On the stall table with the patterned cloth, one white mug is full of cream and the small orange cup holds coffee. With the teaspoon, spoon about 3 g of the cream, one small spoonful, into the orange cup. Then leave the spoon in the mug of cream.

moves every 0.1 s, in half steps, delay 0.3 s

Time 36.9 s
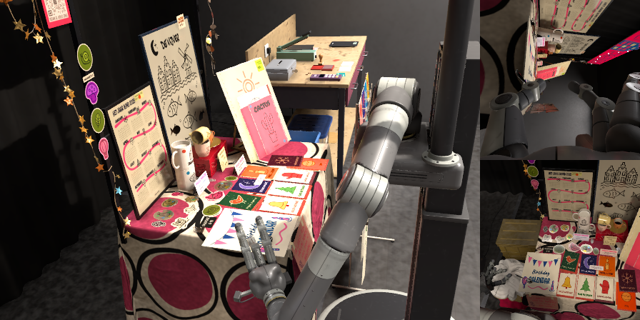C526 R494708519472481594496402479040t500462676i530622660m500525678r470625656e561636473

Rt500503499m500498499
R500502500t500502500m500502500
R500512500t500503500i500505496e494512503
R500528500e494526503
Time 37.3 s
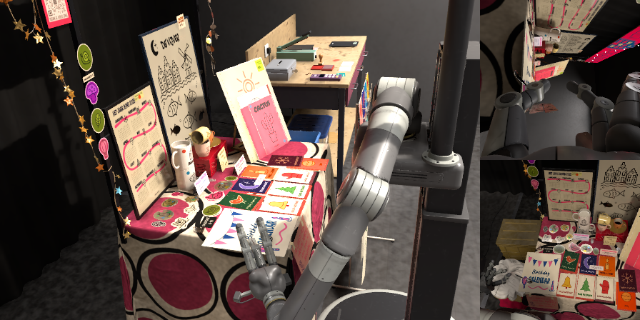C526 R494708519472479594497403477030t500469676i530621660m500523678r470625657e562639474

R498542502i500503497e498542502
R500548502e501550504
R500540500e500542502
R500536500e498536500
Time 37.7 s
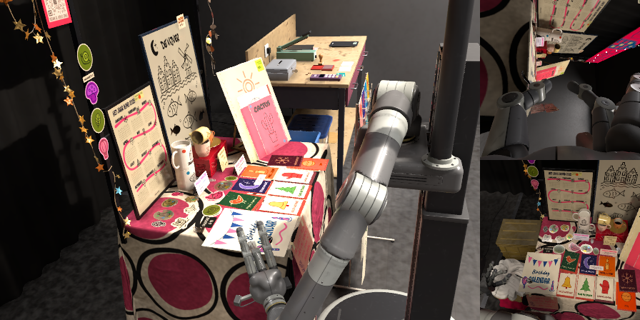C526 R494713519472479594497403477029t500472676i530625657m500524678r470624658e561642474

R502488502e501488494
R500470502e500470500
hold
hold
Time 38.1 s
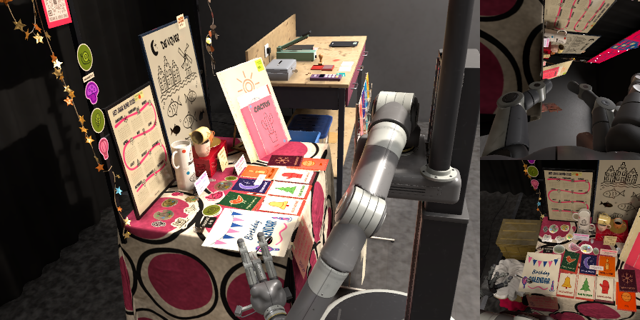C526 R494721519472479594497403477028t500473676i530625656m500524678r470623658e561652475

hold
hold
hold
Re501498494
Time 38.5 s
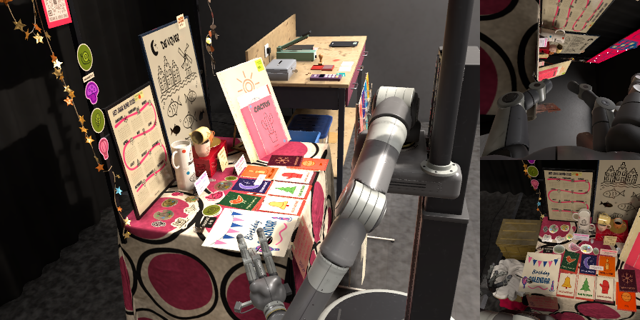C526 R493717518472479594497403477028t500473676i530625656m500524678r470623658e561648475

R500498500e501496490
Re503496490
Re503496490
Re503500490
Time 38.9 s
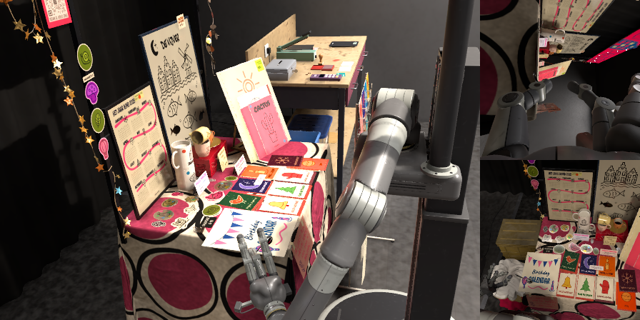C526 R494718519472479594497403477028t500473676i530625656m500524678r470623658e561648474

Re503500490
Re503500490
Re505500489
Re505502491
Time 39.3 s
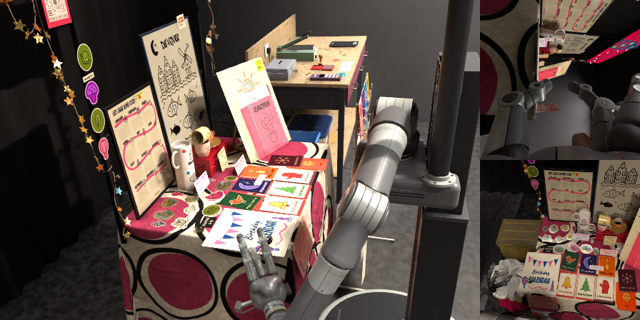C526 R494717519472479594497403477028t500473676i530625656m500524678r470623658e561648472

Re503502493
R500500500e503502493
Re503504495
R500500500e504502497
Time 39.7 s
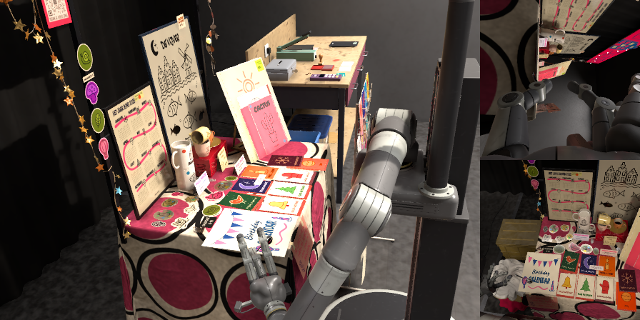C526 R494717519472479594497403477028t500473676i530625656m500524678r470623658e562647470

Re504504497
hold
hold
hold
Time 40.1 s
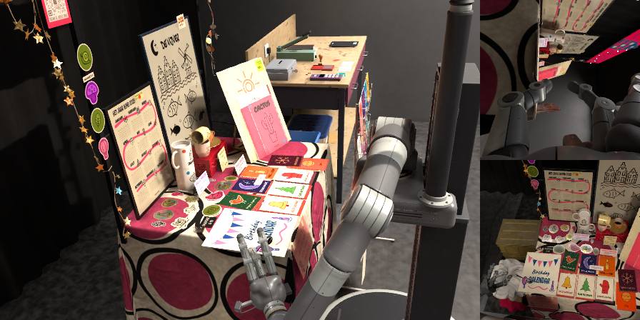C526 R494717519472479594497403478028t500473676i530625656m500524678r470623658e563648469

hold
hold
R500504500
R500522502
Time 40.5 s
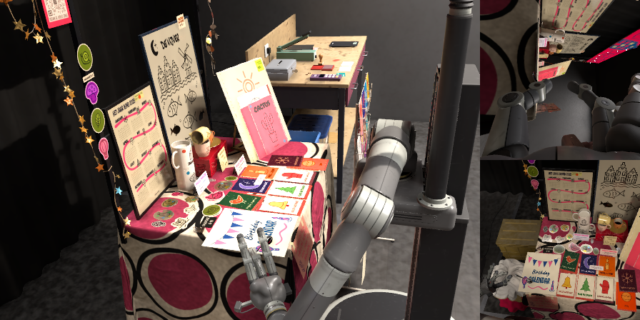C526 R494717519472479594497403477028t500473676i530625656m500524678r470623658e563648469

R500542502
R500554502
R500556502
R499544508
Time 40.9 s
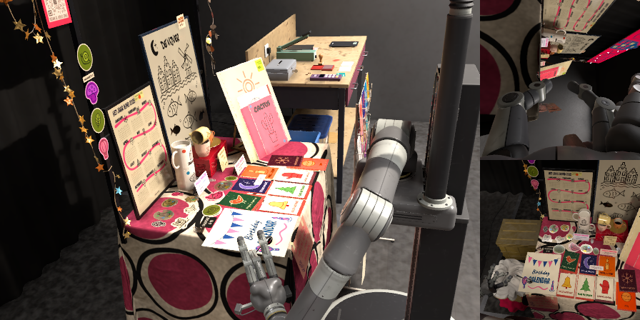C526 R494721519472479594497403477028t500473676i530625656m500524678r470623658e563650469

R496526515
R495510519
R493500523
R492494527
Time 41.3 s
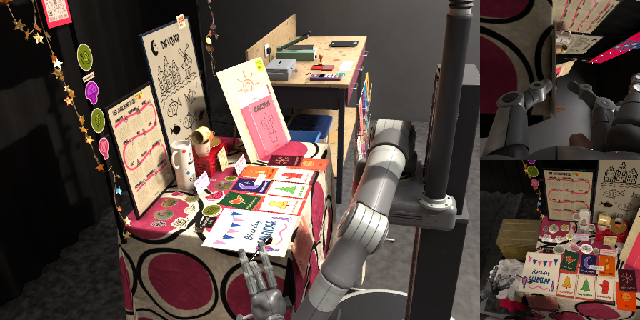C526 R493731520472479594497403477028t500473676i530625656m500524678r470623658e562661471

R492494527
R494494527
R493494523
R496496515
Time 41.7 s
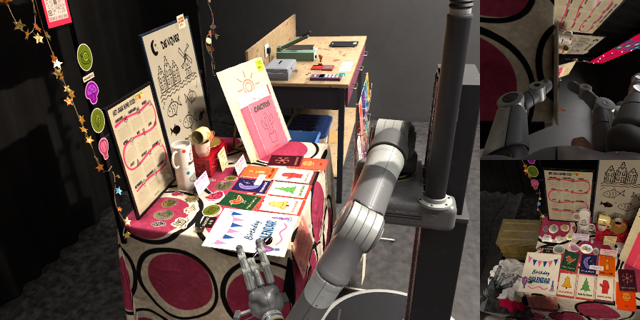C526 R492731525472479594497403477028t500473676i530625656m500524678r470623658e559661472

hold
hold
Rt500504500m500497500
Rt500505500m500496500
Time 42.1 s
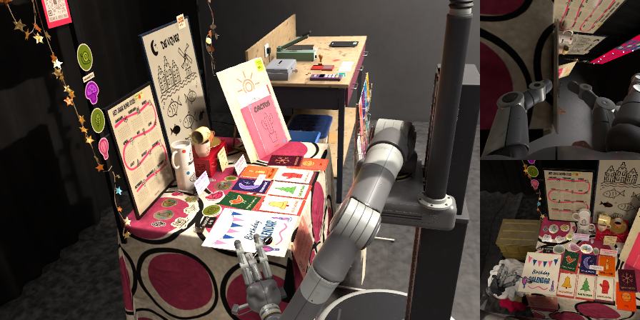C526 R491730529472479594497403477028t500473676i530625656m500524678r470623658e557659473

Rt500505500m500496500
Rt500505500m500496500
Rt500505500m500496500
Rt500505500m500496500
Rt500505500m500496500
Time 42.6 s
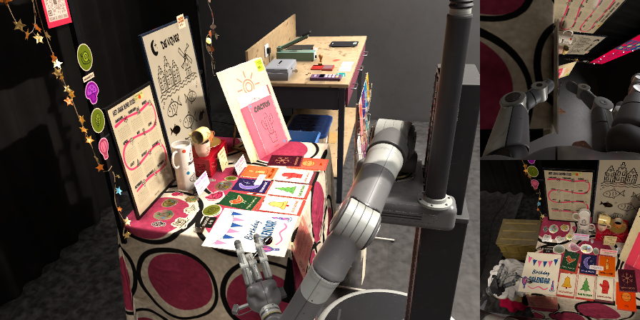C526 R491730529472479594497403477020t500478676i530625656m500521678r470623658e557659473

Rt500505500m500496500
Rt500505500m500496500
Rt500505500m500496500
Rt500505500m500496500
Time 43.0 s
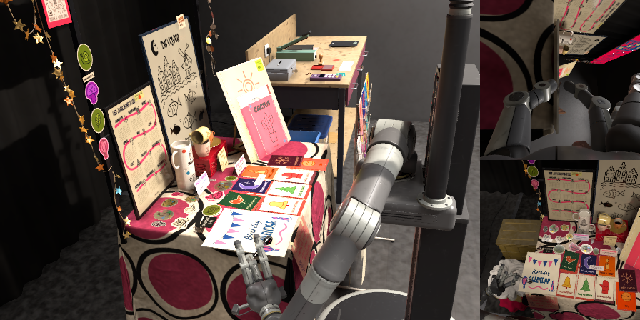C526 R491730529472479594497403477010t500483676i530625656m500516678r470623658e558659473

Rt500505500m500496500
Rt500501500m500499500
Rt500504498i500497503m500492497r500499500
Rt500508495i500493506m500485493r500496503
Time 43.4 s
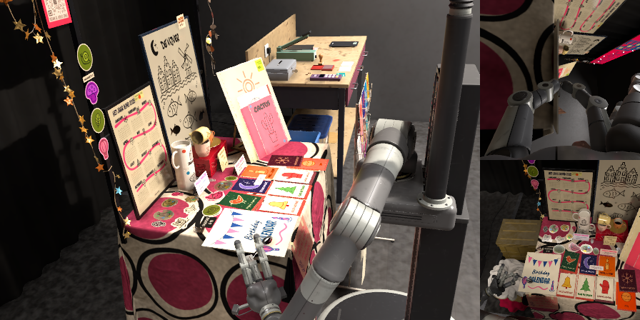C526 R491730529472479594497403477001t500488676i530625656m500512678r470623658e558659473

Rt500512494i500493506m500481491r500493506
Ri500492506r500493505
Ri500492506r500495504
Ri500492506r500495503
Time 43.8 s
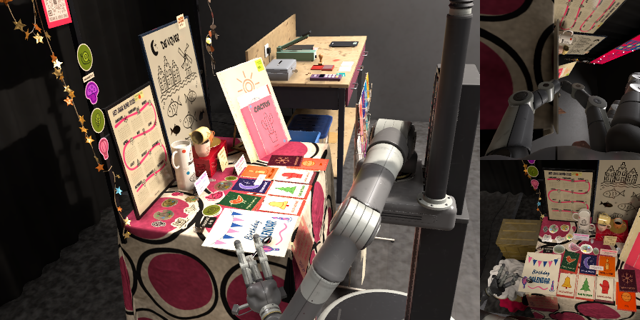C526 R491730529472479594497403477000t500489675i530621660m500511678r470617663e558659473

Ri500492505r500494504
Ri500492505
Ri500492505r500494504
R500492500i500492505e496490503
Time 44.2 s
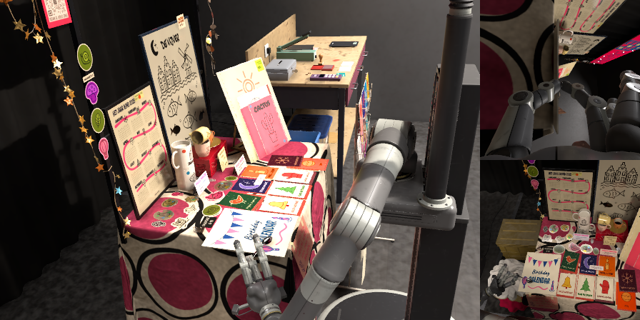C526 R491730529472479594497403477000t500490675i530612667m500510677r470610669e557659473

R500476500i500492504r500497501e496474503
R500462500e498462500
R500452502r500499500e502452498
R500450502i500496501r500496502e502450498
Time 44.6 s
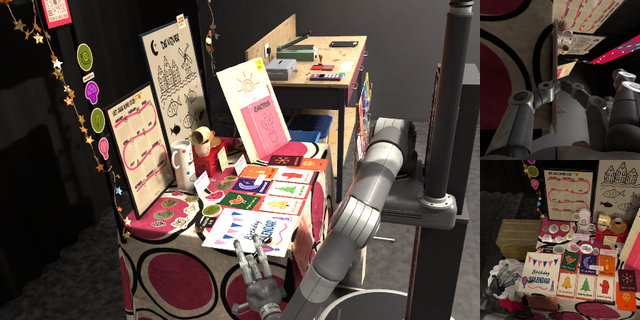C526 R490729529472479594497403477000t500490675i530602673m500510677r470604673e557658473

R500456500r500494503e500456500
R500460500e500460500
R500466500e500466500
R500470500r500497501e502472500
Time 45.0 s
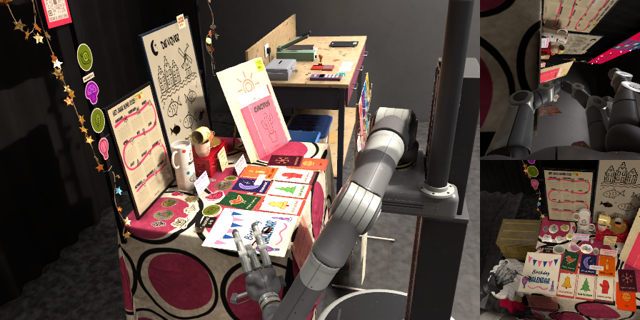C526 R491718529472479594497403477000t500490675i530595676m500510677r470601674e557648473

R500466500e500468500
R500466500e500466500
R500470502e500470500
R500480500e498480502
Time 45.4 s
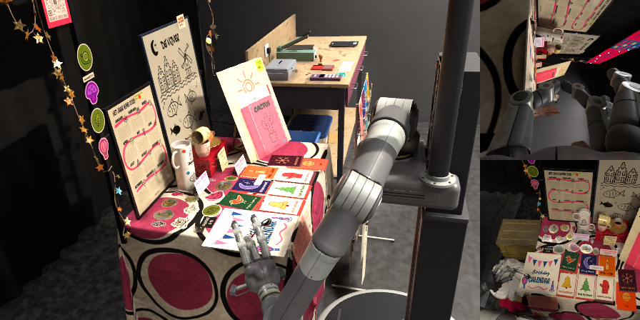C526 R490711529472479594497403477000t500490675i530594676m500510677r470596676e557640473

Re499492504
hold
hold
hold
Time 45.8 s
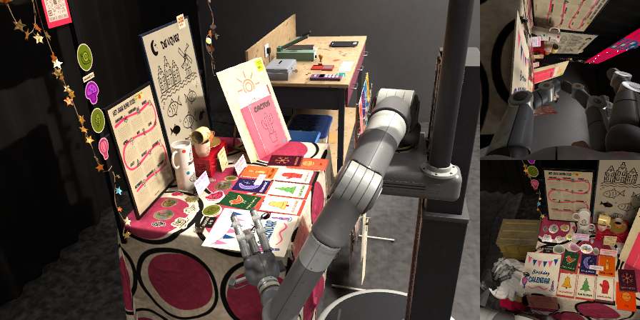C526 R490705529472479594497403477000t500490675i530594676m500510677r470595676e557633473

hold
R493486519493498497500t500513494i500501500m500479490
R484472541487494492500t500515493m500476488
R475458562480490489500
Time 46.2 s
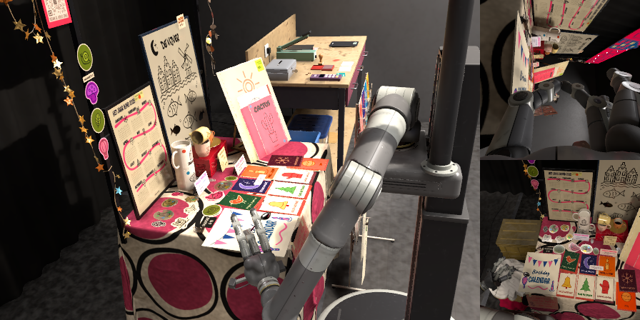C526 R490705529472479594497403477000t500490675i530594676m500510677r470595676e557634473

R469448577474488486500t500516493
R465444584471488484500
R466444586471488484500
R466444586471488484500
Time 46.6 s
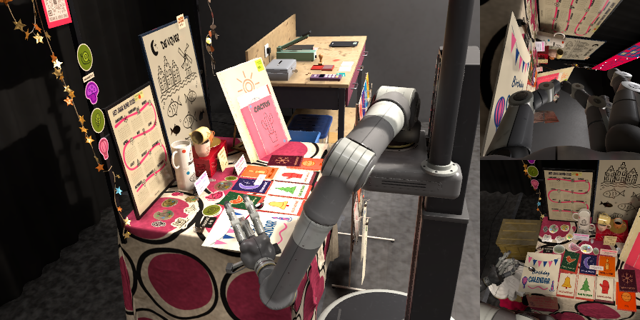C526 R486699539466492594492401488000t500490675i530595676m500510677r470595676e553619474

R464442586471488484500
R464442586471488484500
R466444586471488484500
R464444586471486484500
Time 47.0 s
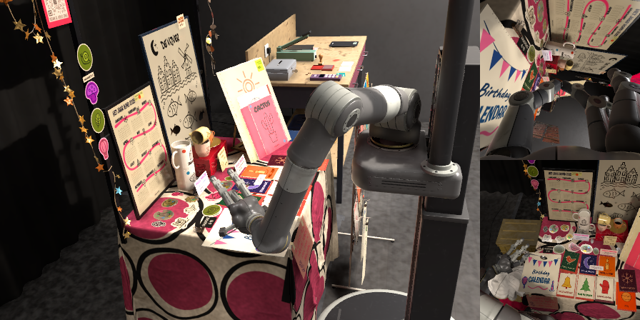C526 R478687558458517589479403508000t500490675i530595676m500510677r470595676e546589485

R464444586472486486500
R466442588474488486500
R464442588473488484500
R464444586472486486500
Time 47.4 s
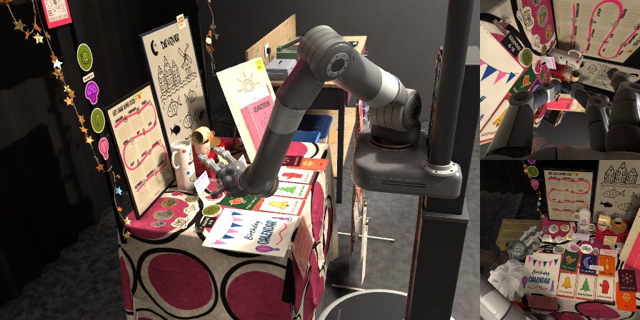C526 R469675577453541578466410526000t500490675i530595676m500510677r470595676e544562505

R464448584472486488500
R465452580474486490500
R466456576477486493500
R470462571480486499500
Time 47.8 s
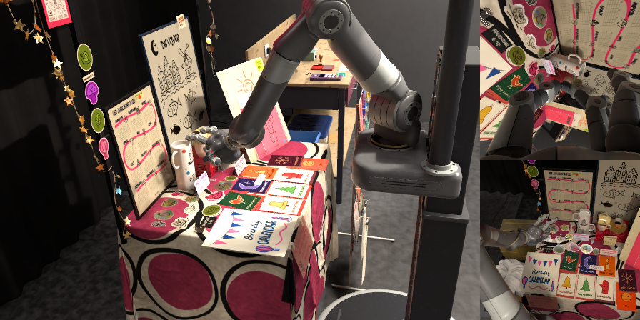C526 R462664596452561563453421540000t500490675i530595676m500510677r470595676e549544529

R473468564480486503500
R479476548485488506500
R484486533491492505500e492506501
R487490524493492505500e482514476
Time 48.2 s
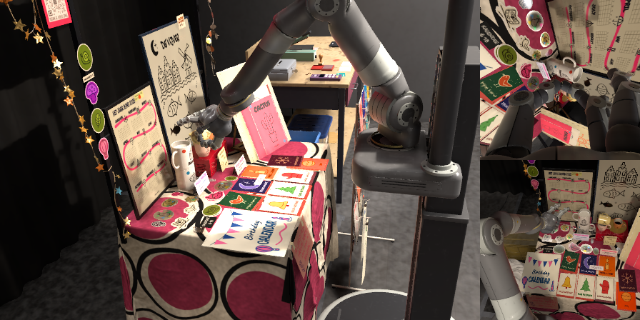C526 R455656612449572547445431547000t500490675i530595676m500510677r470595676e553537547

R485486522493492507500e486512486
R486490532492492511500e484512500
R484490543490490516500e475516510
R480494543491486521500
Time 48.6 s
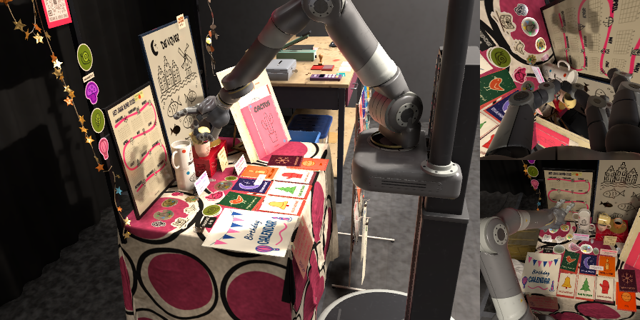C526 R451652619443573537444432548000t500490675i530595676m500510677r470595676e551537550

R481498539492486527500m500475487
R485502538492486531500
R485506536493486533500
R485508535491486536500
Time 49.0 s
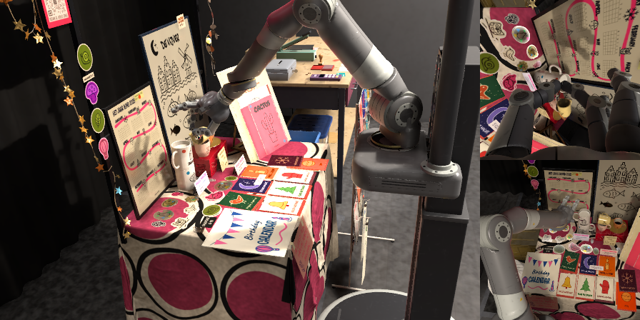C526 R447651627431567526449429549000t500490675i530595676m500510677r470595676e546541552

R485510535491486536500
R487510534493486535500
R486510532493486533500
R488510528492488529500e476548570
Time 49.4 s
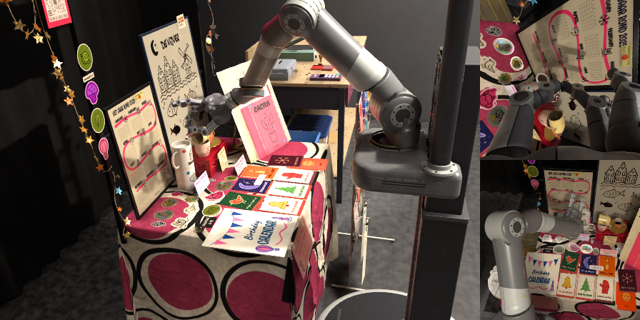C526 R443651635414549515463421548000t500490675i530595676m500510677r470595676e538547562

R491508521493492523500
R495506511496494515500
hold
hold
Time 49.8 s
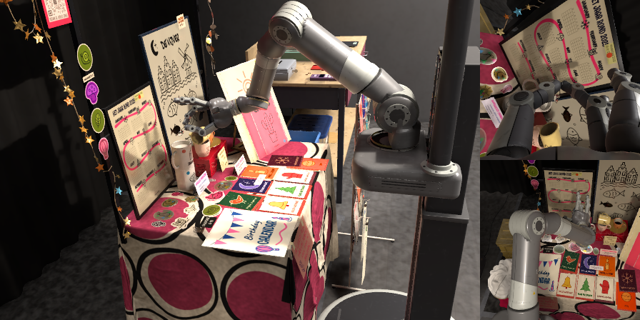C526 R440653642404529505477416550000t500490675i530595676m500510677r470595676e532557578

R500500498
hold
R500510500500500498500
R502528500501498496500
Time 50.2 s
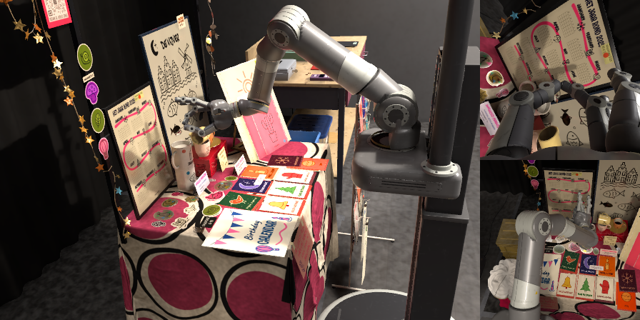C526 R439653643403524503480416550000t500490675i530595676m500510677r470595676e531560582

R500542500501496494500
R500550500501496494500
R499550504499498492500
R497546507495500493500e481530507
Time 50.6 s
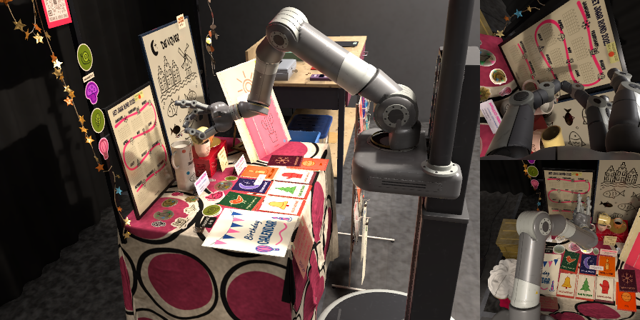C526 R439657642404527502478416549000t500490675i530595676m500510677r470595676e530562583

R493540509493500495500
R493538509493500495500
R495524507495500497500
R501508504
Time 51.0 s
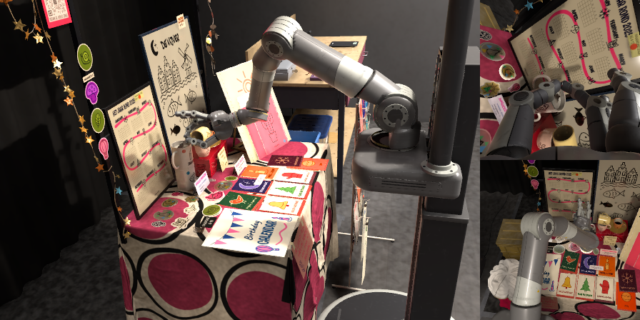C526 R439668643405531500473418551000t500490675i530595676m500510677r470595676e526568586

hold
hold
hold
hold
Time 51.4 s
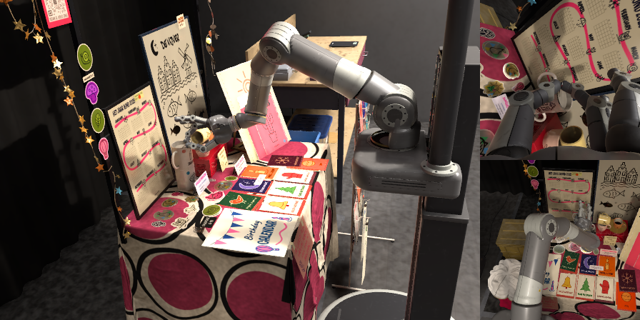C526 R438672645406533498471420553000t500490675i530595676m500510677r470595676e525572588

hold
hold
R509510480525500517500
R521518463551500533500e480538501
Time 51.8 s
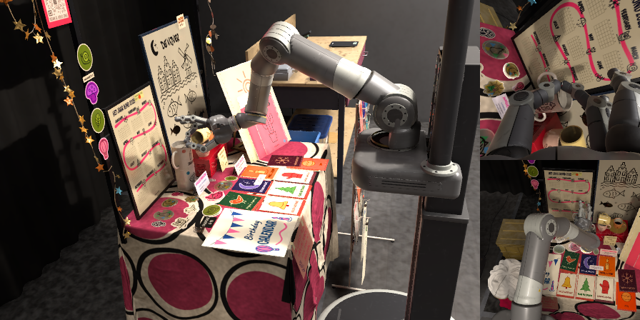C526 R438672645406533499471420553000t500490675i530595676m500510677r470595676e525572588

R527526460562500540500e476560516
R520530473567500545500e478588542
R516536488572500548500e483618565
R527512516550502539500
